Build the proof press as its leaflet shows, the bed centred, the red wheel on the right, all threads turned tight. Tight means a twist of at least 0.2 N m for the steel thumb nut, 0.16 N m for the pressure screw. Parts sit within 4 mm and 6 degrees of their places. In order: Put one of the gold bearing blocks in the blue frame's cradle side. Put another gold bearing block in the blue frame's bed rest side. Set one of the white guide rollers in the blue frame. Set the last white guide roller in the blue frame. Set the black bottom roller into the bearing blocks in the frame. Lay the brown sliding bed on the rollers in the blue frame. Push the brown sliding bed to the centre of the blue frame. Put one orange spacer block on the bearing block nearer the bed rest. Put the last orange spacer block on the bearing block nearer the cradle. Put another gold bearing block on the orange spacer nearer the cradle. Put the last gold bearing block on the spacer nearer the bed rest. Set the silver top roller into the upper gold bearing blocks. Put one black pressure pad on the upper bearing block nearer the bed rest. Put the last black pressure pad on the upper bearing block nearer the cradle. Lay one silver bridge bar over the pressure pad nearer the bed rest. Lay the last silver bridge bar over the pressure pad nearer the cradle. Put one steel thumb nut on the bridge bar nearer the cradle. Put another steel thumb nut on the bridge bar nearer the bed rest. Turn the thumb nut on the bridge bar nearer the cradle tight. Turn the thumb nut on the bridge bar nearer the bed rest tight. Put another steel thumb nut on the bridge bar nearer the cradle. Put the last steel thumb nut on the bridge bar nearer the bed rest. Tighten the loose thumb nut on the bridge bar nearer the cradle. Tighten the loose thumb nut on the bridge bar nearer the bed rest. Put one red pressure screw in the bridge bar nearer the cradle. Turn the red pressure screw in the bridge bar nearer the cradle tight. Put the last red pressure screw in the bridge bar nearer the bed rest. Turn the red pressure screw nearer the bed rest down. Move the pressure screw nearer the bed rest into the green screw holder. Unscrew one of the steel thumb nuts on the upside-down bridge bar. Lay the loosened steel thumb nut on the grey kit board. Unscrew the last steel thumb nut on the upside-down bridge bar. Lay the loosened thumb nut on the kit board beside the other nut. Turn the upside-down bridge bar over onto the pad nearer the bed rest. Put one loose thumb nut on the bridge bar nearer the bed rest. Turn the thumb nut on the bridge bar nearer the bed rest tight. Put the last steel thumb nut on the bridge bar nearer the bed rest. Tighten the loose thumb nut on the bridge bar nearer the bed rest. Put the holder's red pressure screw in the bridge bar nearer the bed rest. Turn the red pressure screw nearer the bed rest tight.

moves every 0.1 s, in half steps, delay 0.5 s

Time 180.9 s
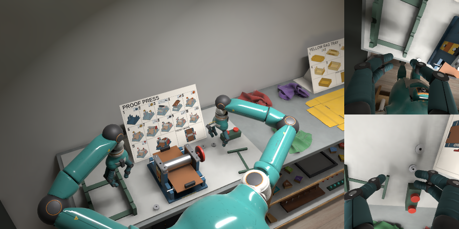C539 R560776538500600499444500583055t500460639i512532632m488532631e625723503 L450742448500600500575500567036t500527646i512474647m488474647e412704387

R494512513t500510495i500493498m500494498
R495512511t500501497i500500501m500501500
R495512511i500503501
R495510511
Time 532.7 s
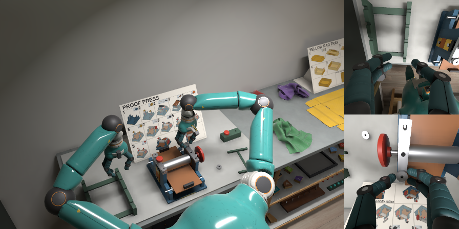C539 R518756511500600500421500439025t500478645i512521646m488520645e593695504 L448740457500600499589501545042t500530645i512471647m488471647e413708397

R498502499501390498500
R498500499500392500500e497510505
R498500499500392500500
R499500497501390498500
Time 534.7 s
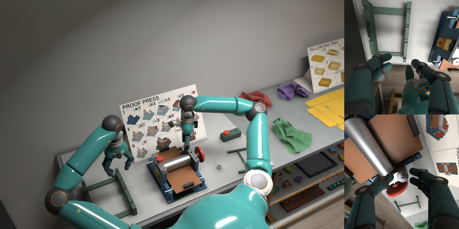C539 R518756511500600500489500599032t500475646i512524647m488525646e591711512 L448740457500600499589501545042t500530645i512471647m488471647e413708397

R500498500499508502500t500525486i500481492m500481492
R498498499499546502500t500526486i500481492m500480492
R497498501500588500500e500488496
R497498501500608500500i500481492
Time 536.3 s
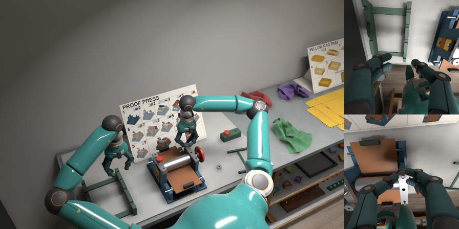C539 R517757511500600500595500532013t500485644i512515646m488516646e592706510 L448740457500600499589501545042t500530645i512471647m488471647e413708397

R501498498501604503500
R499498497502564501500
R498498499500522500500
hold
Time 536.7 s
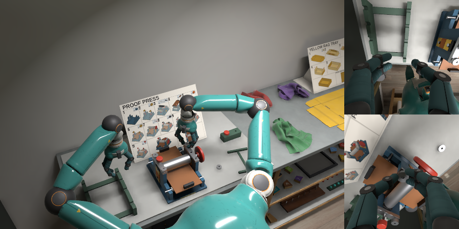C539 R517757512500600500587500451013t500485644i512515646m488516646e592703508 L448740457500600499589501545042t500530645i512471647m488471647e413708397

hold
R499498497500530500500
R499498497500560500500t500525487m500479491
R499498497502570501500
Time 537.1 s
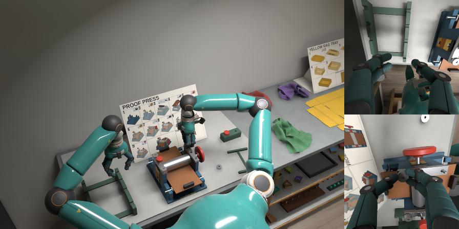C539 R518757512500600500535500406013t500485644i512515646m488516646e593701507 L448740457500600499589501545042t500530645i512471647m488471647e413708397

R499498497502568501500e499486493
R498498499500544500500
hold
hold
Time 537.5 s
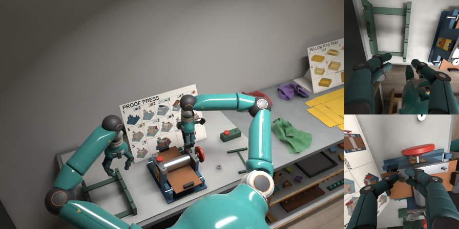C539 R518757512500600500524500403013t500485644i512515646m488516646e593700507 L448740457500600499589501545042t500530645i512471647m488471647e413708397

R496498498
R496498498502504501500
R498498499502524501500
R498498499500540500500
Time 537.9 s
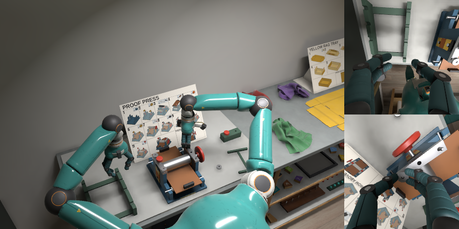C539 R518757512500600500480500402013t500485644i512514645m488516646e593698506 L448740457500600499589501545042t500530645i512471647m488471647e413708397

R498498499500532500500
hold
hold
R496498498500490500500t500520491i500486495m500484494
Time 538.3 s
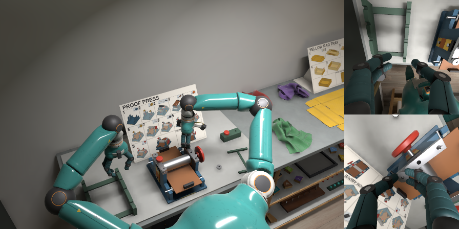C539 R518757512500600500476500403013t500485644i512514645m488516646e593698506 L448740457500600499589501545042t500530645i512471647m488471647e413708397

R496498498500480500500t500507497i500495498m500494498
R498498499500486500500t500499500i500501500m500501500
Rt500498500i500502500m500502500
Rt500498500i500503500m500504500
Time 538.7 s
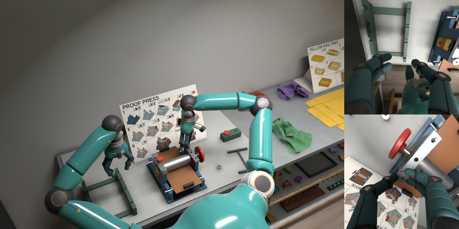C539 R518757512500600500460500409014t500485644i512514645m488516646e593698505 L448740457500600499589501545042t500530645i512471647m488471647e413708397

Rt500497500i500504500m500504500
Rt500492500i500509500m500508500
Ri500511500
Ri500507500
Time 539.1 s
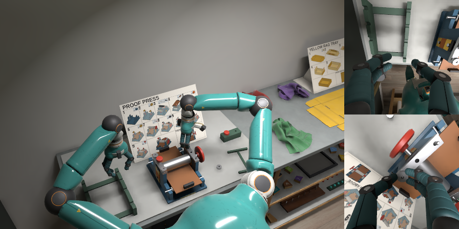C539 R518756512500600500468500405017t500482645i512515646m488517646e593698506 L448740457500600499589501545042t500530645i512471647m488471647e413708397

R503492499500494500500i500503501m500502501
R512468497500476500500i500500501
R531454495500454500500
R564474491500434500500i500499500e561506489
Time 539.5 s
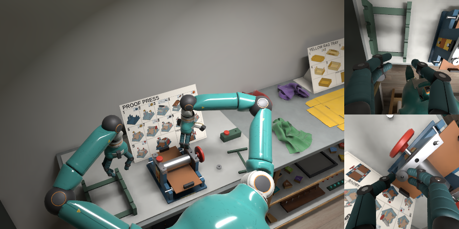C539 R518756512500600500468500405029t500477645i512522646m488523646e593698506 L448740457500600499589501545042t500530645i512471647m488471647e413708397

R592504488501420498500e588522486
R607528484501416498500e603540482
R607546484499416497500e606550477
R597560486499416497500e595550472
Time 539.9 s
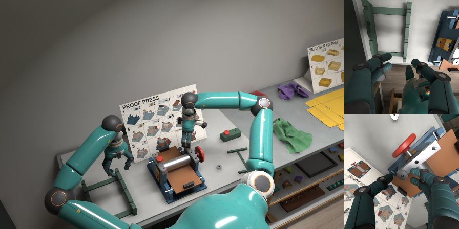C539 R520752511500600500481500402036t500473645i512527647m488526647e594698505 L448740457500600499589501545042t500530645i512471647m488471647e413708397

R583572488499414497500
R560588491500414500500
R538594494500422500500
R520582496501446498500
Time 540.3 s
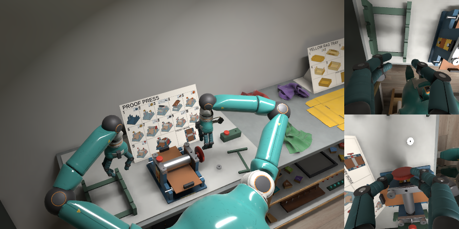C539 R540754508500600501540501408036t500473645i512526647m488526647e612703502 L448740457500600499589501545042t500530645i512471647m488471647e413708397

R505560498501472498500
R500530500500490500500
hold
R500500500500500500500
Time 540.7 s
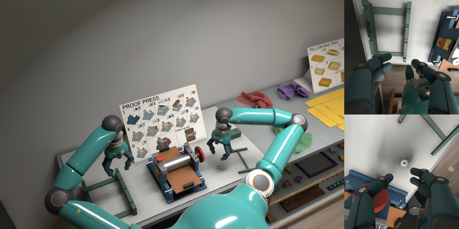C539 R557771506499600500587501450036t500473645i512526647m488526647e630714496 L448740457500600499589501545042t500530645i512471647m488471647e413708397

hold
R499506502
R498524504498500499500
R498538504t500505501i500494500m500494500
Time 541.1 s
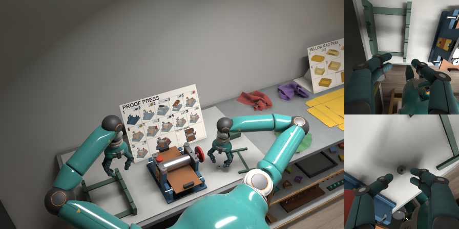C539 R558782505500600500595500468036t500473645i512526647m488526647e632717495 L448740457500600499589501545042t500530645i512471647m488471647e413708397

R499538502t500511501i500488500m500488500
R500530500t500512500i500488500m500488500
R500516500t500505498i500496499m500496499
Rt500513494i500490496m500489496
R500502500t500523488i500482492m500481492
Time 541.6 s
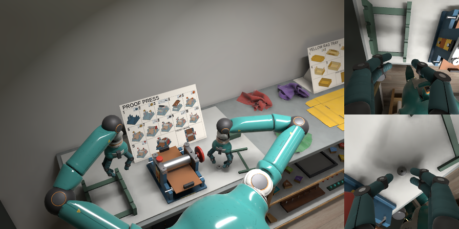C539 R558784506500600500595500468036t500473645i512526647m488526647e632717496 L448740457500600499589501545042t500530645i512471647m488471647e413708397

R500498500t500527486i500478490m500477490
Rt500525487m500479491
R500496500
hold
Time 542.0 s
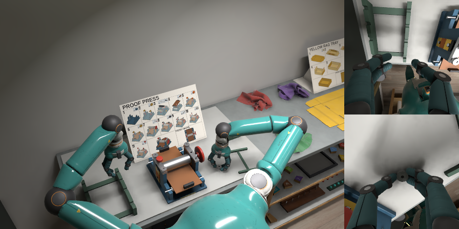C539 R558790506500600500595500468019t500481646i512517647m488518647e631718497 L448740457500600499589501545042t500530645i512471647m488471647e413708397

hold
R500474500500480500500
R500450500500456500500
R498442499500438500500
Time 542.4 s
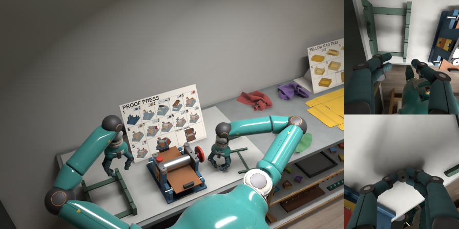C539 R558790506500600500595500468014t500485644i512516646m488515646e631718497 L448740457500600499589501545042t500530645i512471647m488471647e413708397

R498444499498426499500
R496448498499420497500
R495450496501418498500
R492452494500418500500e489482499
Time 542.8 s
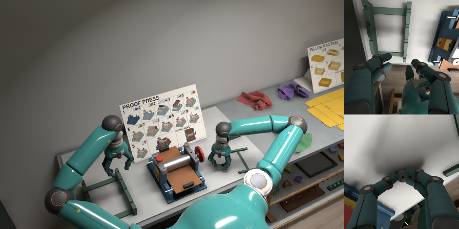C539 R558788506500600500597500474014t500485644i512516646m488515646e631718496 L448740457500600499589501545042t500530645i512471647m488471647e413708397

R487454494498418499500
R484454492498418499500
R480458491501418498500
R476462489501418498500
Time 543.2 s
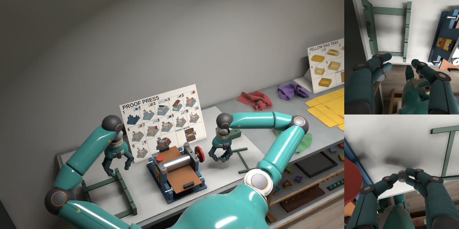C539 R557774506501600500594499535014t500485644i512516646m488515646e631716496 L448740457500600499589501545042t500530645i512471647m488471647e413708397

R475464488498418499500
R472466485498418499500
R466470482500418500500e466478511
R462474482500418500500e462476511
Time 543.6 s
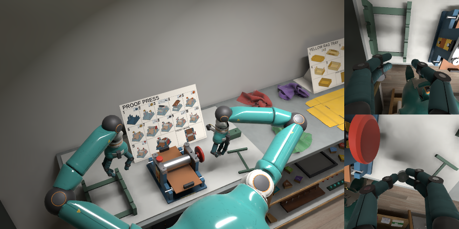C539 R554763504501600499556500583014t500485644i512516646m488515646e627712497 L448740457500600499589501545042t500530645i512471647m488471647e413708397

R458474480498418499500e456478514
R457476479498418499500e453480515
R456480477500418500500e454484514
R457484478500418500500e454488514
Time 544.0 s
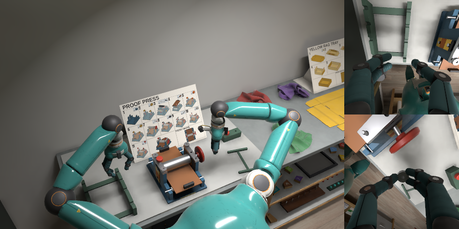C539 R549756501501600500504500600014t500485644i512516646m488515646e623709499 L448740457500600499589501545042t500530645i512471647m488471647e413708397

R460486481500418500500e456490513
R462490482498418499500e459492512
R467500485498422499500t500524488i500478490m500479490e464498510
R480518491500444500500
